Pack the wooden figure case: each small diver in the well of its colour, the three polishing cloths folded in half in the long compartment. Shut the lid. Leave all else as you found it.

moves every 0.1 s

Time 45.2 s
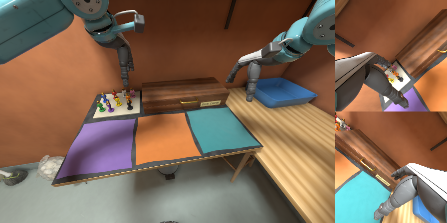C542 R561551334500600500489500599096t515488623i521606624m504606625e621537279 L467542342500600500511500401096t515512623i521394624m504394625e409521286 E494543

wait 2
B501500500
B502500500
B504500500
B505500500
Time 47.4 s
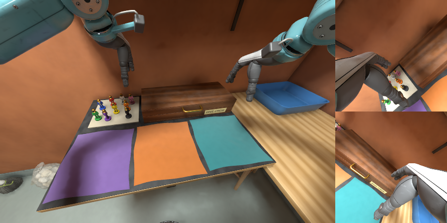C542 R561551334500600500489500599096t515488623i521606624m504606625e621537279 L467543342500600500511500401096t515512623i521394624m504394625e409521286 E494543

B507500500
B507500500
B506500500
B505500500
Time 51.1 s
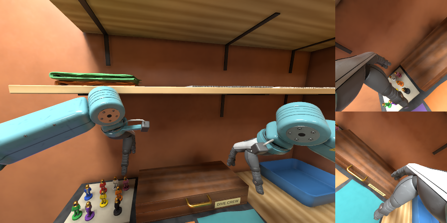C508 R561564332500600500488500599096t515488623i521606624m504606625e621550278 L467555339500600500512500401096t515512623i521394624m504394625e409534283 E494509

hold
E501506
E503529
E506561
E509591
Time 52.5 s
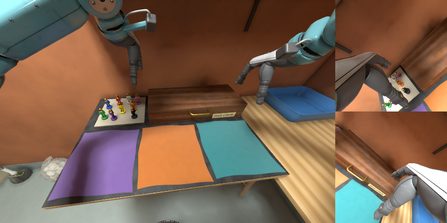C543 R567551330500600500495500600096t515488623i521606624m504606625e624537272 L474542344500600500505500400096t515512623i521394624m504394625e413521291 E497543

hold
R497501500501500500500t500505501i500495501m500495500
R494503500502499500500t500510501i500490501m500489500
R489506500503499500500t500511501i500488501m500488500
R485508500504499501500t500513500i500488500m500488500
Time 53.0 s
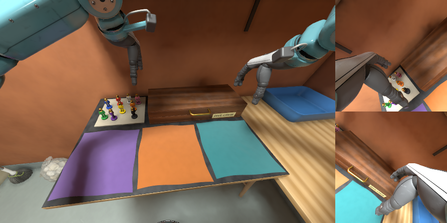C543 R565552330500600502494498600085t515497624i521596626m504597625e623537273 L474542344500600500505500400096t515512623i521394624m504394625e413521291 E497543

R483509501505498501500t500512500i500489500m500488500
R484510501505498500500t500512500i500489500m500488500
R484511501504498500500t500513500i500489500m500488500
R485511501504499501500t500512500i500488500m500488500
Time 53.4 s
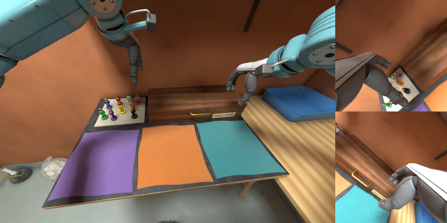C543 R558556331499600509492491599057t515511624i521582626m504583625e622539275 L474542344500600500505500400096t515512623i521394624m504394625e413521291 E497543

R485511501505499501500t500510500i500488500m500488500
R485512501505499501500t500509500i500490500m500489500
R486512502505499500500t500507500m500495500
R487513503504499500500t500503500m500497500
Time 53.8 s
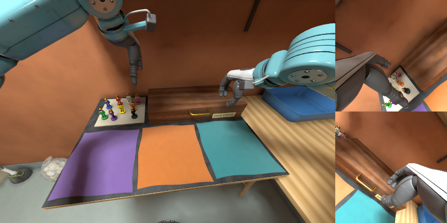C543 R552561331498599516491484598032t515522624i521570626m504570625e620542277 L474542344500600500505500400096t515512623i521394624m504394625e413521291 E497543

R487514503504499501500t500499500
R487514503505499501500t500503499i500496499m500497499
R488514502505499500500t500502500i500499500m500499500
R488515503505499500500t500504499i500497499m500499499
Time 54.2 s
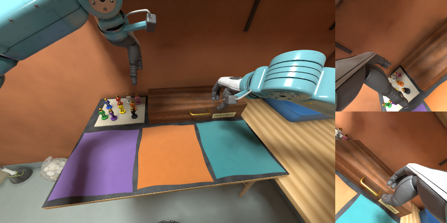C543 R546566333498597522489477597028t515525624i521567625m504568625e619545279 L474542344500600500505500400096t515512623i521394624m504394625e413521291 E497543

R489515503504500501500t500501500i500502500m500501500
R490516503504500501500
R491516504504500501500
R491517505504500500500
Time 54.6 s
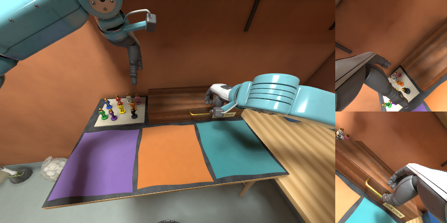C543 R542573334497596528489471595028t515526624i521568625m504568625e617550281 L474542344500600500505500400096t515512623i521394624m504394625e413521291 E497543

R492516505504500500500
R494516505504500500500t500499500
R495513504503500501500
R497509503
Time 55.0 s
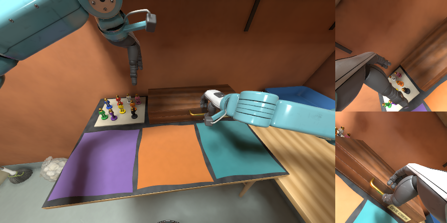C543 R539579336496594533490466594028t515525624i521568625m504569625e615554282 L474542344500600500505500400096t515512623i521394624m504394625e413521291 E497543

R499505502501500500500
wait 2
R500500500
hold
R500501501
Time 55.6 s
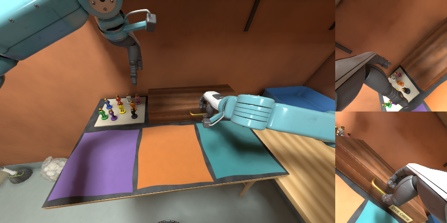C543 R539580337496594534490466593029t515525624i521568625m504569625e615555282 L474542344500600500505500400096t515512623i521394624m504394625e413521291 E497543

R500504502
R500509503
R499513504
R499515505
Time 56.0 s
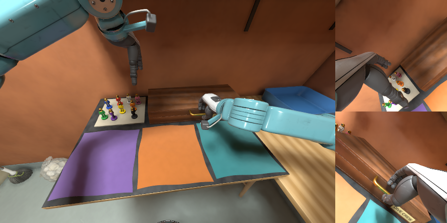C543 R538584338496594534490466593029t515525624i521568625m504569625e614556282 L474542344500600500505500400096t515512623i521394624m504394625e413521291 E497543

R499515505
R499514504
R499511503
R499509503t500504500i500496500m500498501
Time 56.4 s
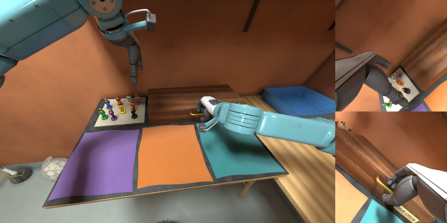C543 R538588340496593536490464593027t515525624i521568625m504566624e614559282 L474542344500600500505500400096t515512623i521394624m504394625e413521292 E497543

R499508504
R499508504
R500508504t500503500i500496500m500498501
Rt500503500i500496500
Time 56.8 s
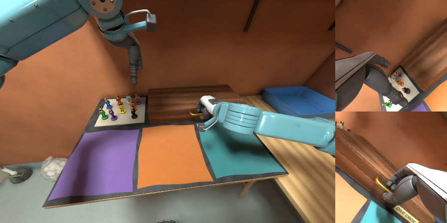C543 R538587341496593537490463592019t515529624i521564625m504562623e613559282 L474542344500600500505500400096t515512623i521394624m504394625e413521292 E497543

Rt500503500i500496500m500499502
R500509502t500503500i500496500m500499502
Rt500503500i500496500m500499501
Rt500499500i500496500m500498501
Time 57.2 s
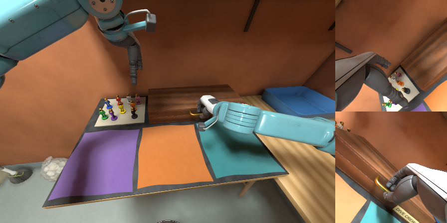C543 R538587341496593537490463592013t515531624i521559625m504560624e613559282 L474542344500600500505500400096t515512623i521394624m504394625e413521292 E497543

Ri500496500m500497501
Ri500496500
Ri500495500m500496501
Ri500495500m500496500
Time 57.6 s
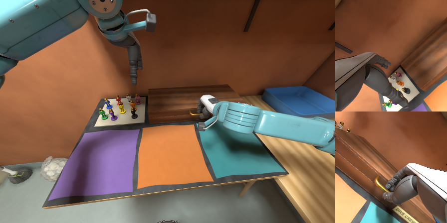C543 R538587341496593537490463592012t515530624i521554625m504559625e613559282 L474542344500600500505500400096t515512623i521394624m504394625e413521292 E497543

R500510500i500504500m500504500
R501506498t500496500i500514500m501510499
R501502496i500517500m501511499
R501500498i500512499m501510500
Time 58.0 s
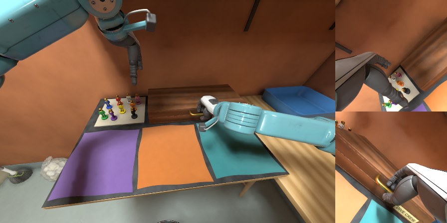C543 R538587339497594535490465593025t515527624i521567626m504566624e614558282 L474542344500600500505500400096t515512623i521394624m504394625e413521291 E497543

R500499500t500499500i500504500m500508501
R500497500m500507502
R500494499i500499500
R500490497i500499500m500504502
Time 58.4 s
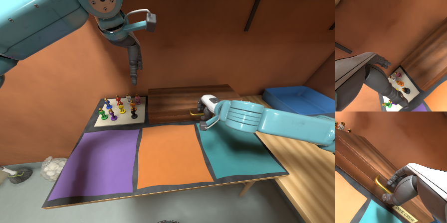C543 R538585339496594534490465593029t515526624i521568625m504572625e614558282 L474542343500600500505500400096t515512623i521394624m504394625e413521291 E497543

R500487495m500500501
R501489495m500496500
R501492496m500495499
hold
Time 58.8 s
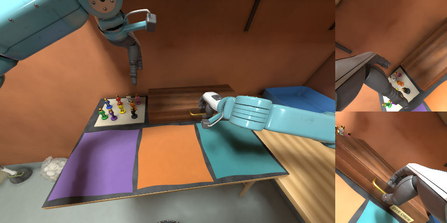C543 R538581337496594534490465593027t515526624i521568625m505569625e614556282 L474542343500600500505500400096t515512623i521394624m504394625e413521291 E497543

R500499500
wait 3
Rt500499501i500502501m500499500
Rt500491502i499511502m500492496
Rt500478502i497524502m501479478
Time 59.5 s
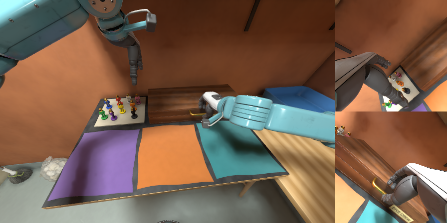C543 R538581337496594534490466593032t515522626i521574627m504563623e614555282 L474542343500600500505500400096t515512623i521394624m504394625e413521291 E497543

Rt500468499i495531498m501479463
Rt500471497i495527496m503487459
Rt500480496m502495474
Rm500498486
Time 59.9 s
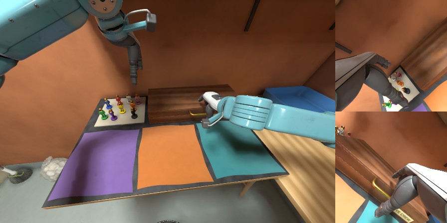C543 R538581337496594534490466593070t515490623i515605624m506544579e614555282 L474542343500600500505500400096t515512623i521394624m504394625e413521291 E497543

Rm500499494
Rm500500496
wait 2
Rt500510502i500496501
Rt500516502i500491502
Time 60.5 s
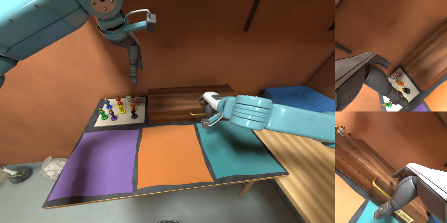C543 R538581337496594534490466593071t515489623i515605624m506544574e614555282 L474542344500600500505500400096t515512623i521394624m504394625e413521291 E497543

Rt500517501i500489501
Rt500513500i500487500
Rt500511500i500488500
Rt500513500i500488500
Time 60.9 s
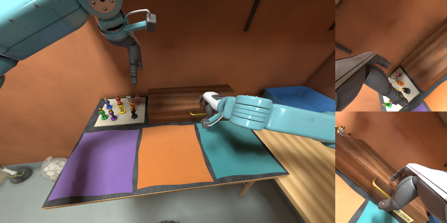C543 R538581337496594534490466593044t515507624i515589625m506544574e614555282 L474542344500600500505500400096t515512623i521394624m504394625e413521291 E497543

Rt500516500i500487500
Ri500488500
Rt500509500i500488500
Rt500508500i500488500
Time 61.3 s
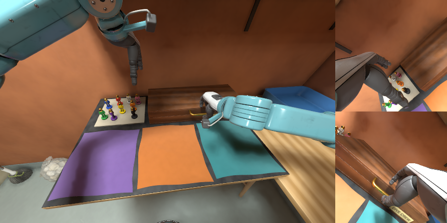C543 R538581337496594534490466593022t515523624i515574625m506544574e614555282 L474542344500600500505500400096t515512623i521394624m504394625e413521291 E497543

Rt500502499i500496499
Rt501498500i500499500
Rt501502500i500497500
Rt501509498i501490498m500500499
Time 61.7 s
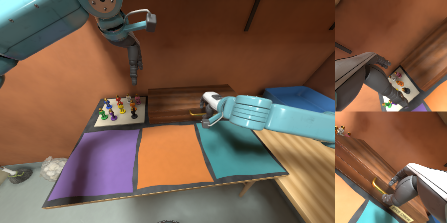C543 R538581337496594534490466593017t515525624i515569625m506544574e614555282 L474542344500600500505500400096t515512623i521394624m504394625e413521291 E497543

Rt500499500i499500500
Rt500499500i500501500m499500500
Rt500508498i501492498m500500499
Rt500501501i500499501m500500501
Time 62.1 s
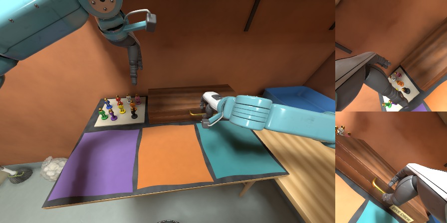C543 R538581337496594534490466593011t516528624i516565625m506544574e614555282 L474542344500600500505500400096t515512623i521394624m504394625e413521291 E497543

Rt500507499i500494499m500500499
Rt500495501i499505501m500500501
Rt499497501
R500501500
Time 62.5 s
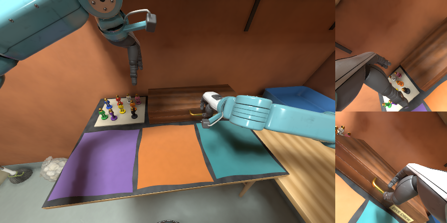C543 R538581337496594534490466593009t515530624i516564625m506544574e614555282 L474542344500600500505500400096t515512623i521394624m504394625e413521291 E497543

Rt500498501
R500502501
hold
R501502501
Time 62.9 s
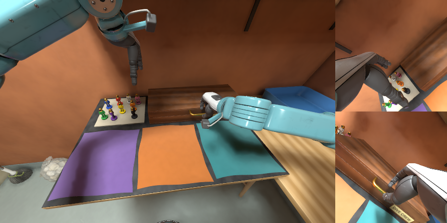C543 R538582337496594534490466593012t515528625i515565625m506544574e614556282 L474542344500600500505500400096t515512623i521394624m504394625e413521291 E497543

hold
hold
R500501501
R500502501
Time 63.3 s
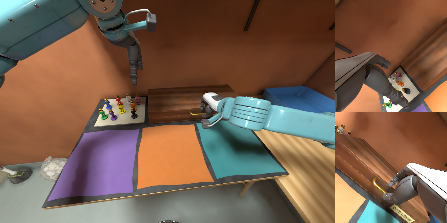C543 R539582337496594534490466593012t515528625i515565625m506544574e614556282 L474542344500600500505500400096t515512623i521394624m504394625e413521291 E497543

hold
R500501500
R500501501
hold
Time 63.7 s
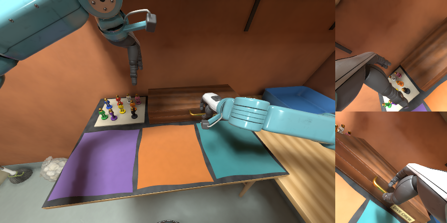C543 R539583338496594534490466593012t515528625i515565625m506544574e614556282 L474542344500600500505500400096t515512623i521394624m504394625e413521291 E497543

R501501501
hold
R500502500
R500502500
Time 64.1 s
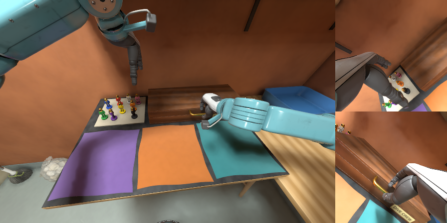C543 R539583338496594534490466593012t515528625i515565625m506544574e614556282 L474542344500600500505500400096t515512623i521394624m504394625e413521291 E497543

hold
R500501501
R500501501
R500502501
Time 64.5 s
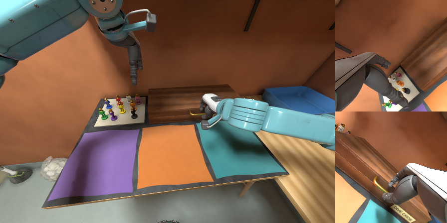C543 R539584338496594534490466593012t515528625i515565625m506544574e614557282 L474542344500600500505500400096t515512623i521394624m504394625e413521291 E497543

hold
hold
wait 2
R501502501
R500504502
